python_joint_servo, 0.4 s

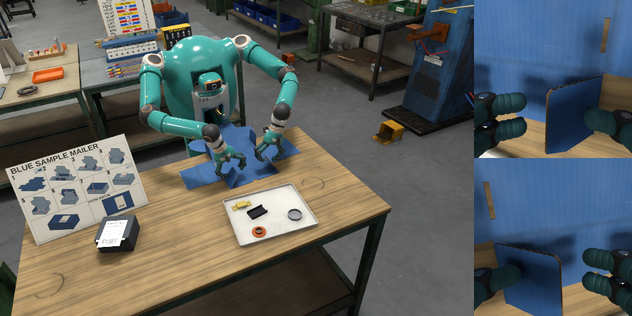R joints 72 35 -59 67 86 -74 -49, 563 -75 861, 2 35 -94, 1 94 35, 51, tips 0 -36 133, 12 33 136, -12 32 135. L joints 77 35 -64 63 92 -74 -53, 570 78 869, 0 -33 -95, 2 94 -33, 46, tips 0 34 131, 12 -29 131, -12 -29 131. Torso joints 485. Base. Camera 1584 -461 1739, -75 30 -59, 41 91 -7
right.servo_j([1.263, 0.616, -1.025, 1.163, 1.505, -1.297, -0.852])
right.gripper.move(0.051)
right.move_thumb(0.000, -0.036, 0.133)
right.move_index(0.012, 0.033, 0.136)
right.move_middle(-0.012, 0.032, 0.135)
left.servo_j([1.342, 0.618, -1.125, 1.096, 1.603, -1.284, -0.917])
left.gripper.move(0.046)
left.move_thumb(0.000, 0.034, 0.131)
left.move_index(0.012, -0.029, 0.131)
left.move_middle(-0.012, -0.029, 0.131)
torso.move(0.485)
base.move(0.000, 0.000, 0.000)

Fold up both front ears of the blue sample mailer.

right.servo_j([1.387, 0.560, -1.178, 1.379, 1.363, -1.521, -0.482])
right.gripper.move(0.118)
right.move_thumb(0.000, -0.069, 0.145)
right.move_index(0.012, 0.066, 0.147)
right.move_middle(-0.012, 0.066, 0.146)
left.servo_j([1.515, 0.695, -1.282, 1.173, 1.400, -1.384, -0.793])
left.gripper.move(0.047)
left.move_thumb(0.000, 0.033, 0.130)
left.move_index(0.012, -0.032, 0.131)
left.move_middle(-0.012, -0.031, 0.131)
